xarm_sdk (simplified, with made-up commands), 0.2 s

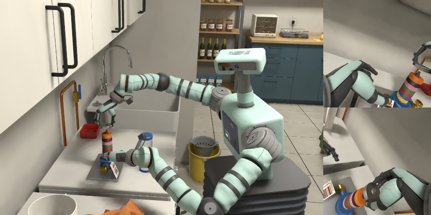R 640 -124 215, 0 1 -100, 99 11 0, 35, tips 12 11 104, 21 59 106, 5 59 105. L 614 20 148, 14 -90 -40, -99 -15 0, 41, tips 13 -3 104, 12 -76 105, 5 -37 62. Base. Camera 642 1286 832, -16 -92 -36, -99 16 2
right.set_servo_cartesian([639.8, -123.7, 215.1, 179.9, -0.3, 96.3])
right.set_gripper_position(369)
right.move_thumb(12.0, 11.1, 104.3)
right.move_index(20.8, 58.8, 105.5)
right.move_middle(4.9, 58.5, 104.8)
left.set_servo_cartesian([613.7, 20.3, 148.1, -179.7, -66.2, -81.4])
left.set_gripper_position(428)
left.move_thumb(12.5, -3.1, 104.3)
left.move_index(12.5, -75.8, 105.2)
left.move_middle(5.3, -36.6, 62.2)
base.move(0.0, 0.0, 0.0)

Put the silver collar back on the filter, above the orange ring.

right.set_servo_cartesian([638.6, -123.3, 213.0, 180.0, -0.3, 96.3])
right.set_gripper_position(211)
right.move_thumb(13.5, 29.3, 101.4)
right.move_index(19.2, 48.5, 103.1)
right.move_middle(4.6, 51.1, 102.7)
left.set_servo_cartesian([613.7, 20.5, 148.1, -179.7, -66.1, -81.5])
left.set_gripper_position(424)
left.move_thumb(12.5, -3.2, 104.4)
left.move_index(12.6, -75.5, 104.9)
left.move_middle(5.3, -36.1, 62.0)
base.move(0.1, 0.0, 0.0)
